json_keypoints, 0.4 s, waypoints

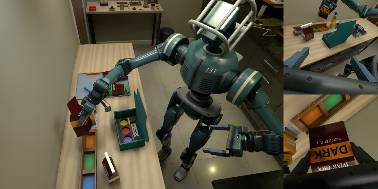R 653 -274 226, 55 -14 -82, 69 63 36, 95. L 356 243 351, 29 -81 -51, -94 -34 0, 110. Base. Camera 850 321 997, -50 -49 -72, -73 68 5
{"right": {"points": [586.8, -257.3, 325.0, 613.3, -309.8, 205.6, 692.9, -237.9, 247.1]}, "left": {"points": [321.3, 339.9, 411.7, 295.0, 220.6, 350.8, 417.3, 264.6, 350.6]}, "base": [0.0, 0.0, 0.000]}

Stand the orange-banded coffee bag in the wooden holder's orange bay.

{"right": {"points": [571.6, -204.4, 262.1, 594.3, -288.3, 162.4, 656.0, -195.8, 160.6]}, "left": {"points": [321.0, 340.0, 411.9, 294.7, 220.7, 351.0, 417.0, 264.8, 350.8]}}
